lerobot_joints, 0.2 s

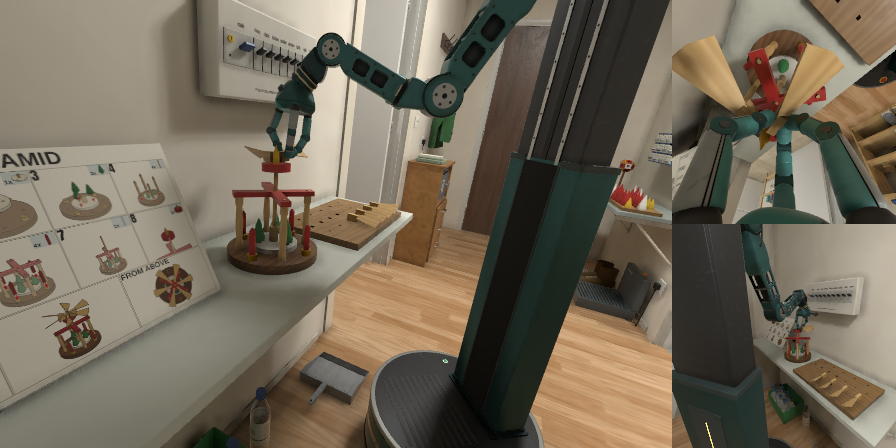R joints 12 20 93 -4 -72 -156, 562 -75 1014, 11 19 -98, -85 52 1, 6, tips 0 -20 152, 6 4 152, -5 3 153. Torso joints 842. Base. Camera 605 722 1112, -20 -92 -32, -98 18 9
{"j1.pos": 11.6, "j2.pos": 20.1, "j3.pos": 93.3, "j4.pos": -3.6, "j5.pos": -72.2, "j6.pos": -155.5, "grip.pos": 4, "thumb_x.pos": 0.0, "thumb_y.pos": -20.5, "thumb_z.pos": 152.5, "index_x.pos": 6.5, "index_y.pos": 3.7, "index_z.pos": 152.0, "middle_x.pos": -5.3, "middle_y.pos": 3.1, "middle_z.pos": 152.9, "t1.pos": 842.0, "forward.pos": 0.0, "left.pos": 0.0, "turn_left.pos": 0.0}

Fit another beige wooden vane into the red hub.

{"j1.pos": 11.6, "j2.pos": 20.0, "j3.pos": 93.3, "j4.pos": -3.6, "j5.pos": -72.2, "j6.pos": -155.5, "grip.pos": 0, "thumb_x.pos": 0.0, "thumb_y.pos": -21.5, "thumb_z.pos": 152.5, "index_x.pos": 5.5, "index_y.pos": 3.7, "index_z.pos": 152.0, "middle_x.pos": -4.3, "middle_y.pos": 3.1, "middle_z.pos": 152.9, "t1.pos": 842.1, "forward.pos": 0.0, "left.pos": 0.0, "turn_left.pos": 0.0}
